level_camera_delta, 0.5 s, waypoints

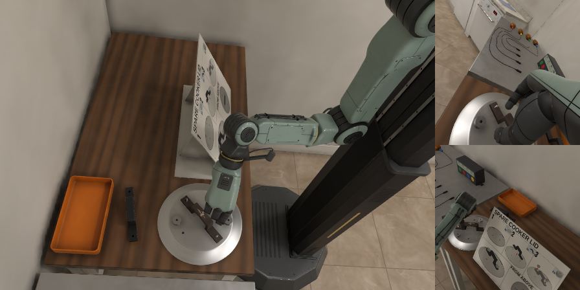R 129 892 367, 0 100 0, -27 0 -96, 25, tips 19 26 149, 19 87 150, 8 53 89, -14 48 80. Base. Camera 1862, 11 83 55, 99 -13 0

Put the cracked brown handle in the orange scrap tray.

R450505503500561501499t500501499i500500500m500500500r500500500 B500500500
